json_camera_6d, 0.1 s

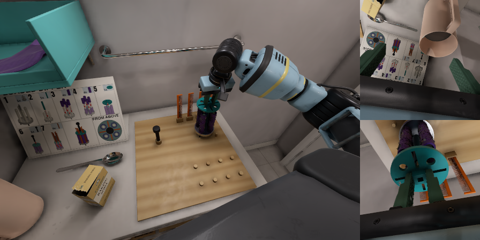R 120 -77 574, -6 49 87, -97 16 -16, 21. L -421 115 166, -16 36 92, -93 26 -26, 110. Base. Camera 560, 0 -70 -71
{"right": {"position": [0.120, -0.077, 0.574], "rotation": [0.216, 0.855, -0.472, -0.974, 0.158, -0.161], "gripper": 0.021}, "left": {"position": [-0.421, 0.115, 0.166], "rotation": [0.333, 0.897, -0.290, -0.929, 0.259, -0.264], "gripper": 0.110}, "base": [0.000, 0.000, 0.000]}

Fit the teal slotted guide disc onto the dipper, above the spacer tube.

{"right": {"position": [0.120, -0.074, 0.576], "rotation": [0.217, 0.855, -0.472, -0.974, 0.158, -0.161], "gripper": 0.018}, "left": {"position": [-0.421, 0.115, 0.166], "rotation": [0.333, 0.897, -0.290, -0.929, 0.259, -0.264], "gripper": 0.110}, "base": [0.000, 0.000, 0.000]}
